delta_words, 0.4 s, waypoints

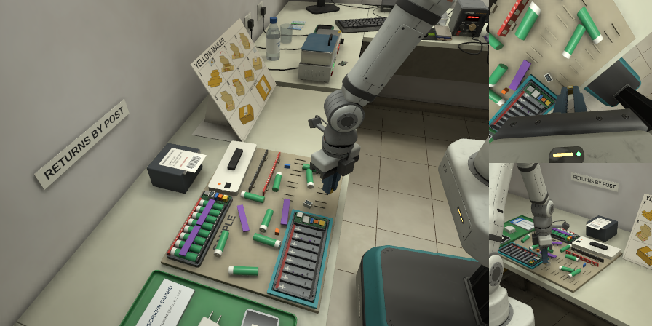R 188 585 557, 1 100 0, 85 -1 52, 11. Base. Camera 1408, -3 66 75, 100 5 0

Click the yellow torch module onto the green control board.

R left 23 near 60 cw 40 close 11
